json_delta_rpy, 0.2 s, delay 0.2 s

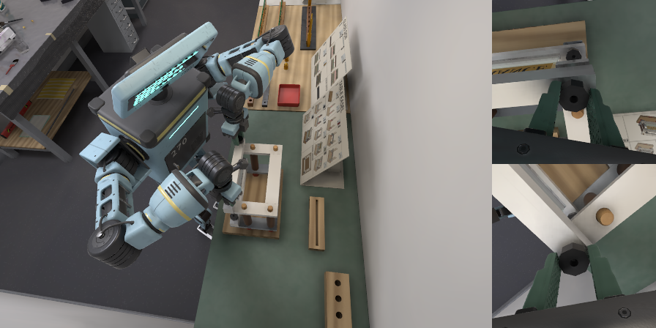R 406 -151 296, 0 0 -100, 100 -9 0, 31. L 304 77 296, 0 0 -100, -8 100 0, 29. Base. Camera 704 -377 1084, -34 40 -85, 85 52 -9

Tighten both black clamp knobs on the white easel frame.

{"right": {"grip": 0.41}, "left": {"position": {"x": 0.0, "y": 0.5, "z": 0.0}, "grip": 0.39}}
